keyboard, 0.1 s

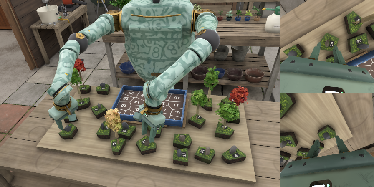R -387 681 697, -21 97 15, -62 -1 -78, 52. L -31 694 608, -20 97 -15, -58 1 81, 40. Base. Camera 794, -5 62 79, 100 9 0

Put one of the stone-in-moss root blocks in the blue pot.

L> a1 f7 s1
